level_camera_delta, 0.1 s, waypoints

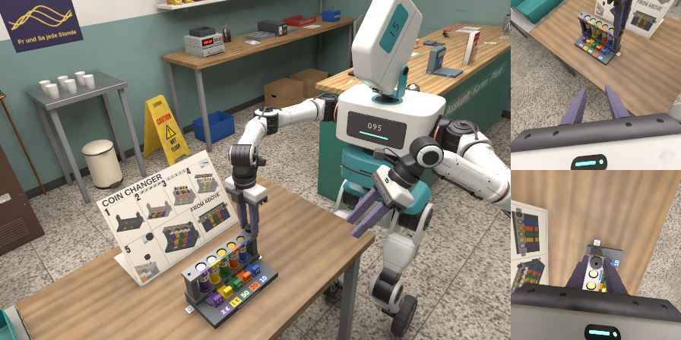R -65 728 836, 0 100 0, 72 0 -70, 36. L 222 632 713, -58 82 -2, -1 1 100, 45. Base. Camera 878, -3 53 85, 100 6 0

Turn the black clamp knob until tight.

R500501500500471500500 L500499500500500500500 B500500500
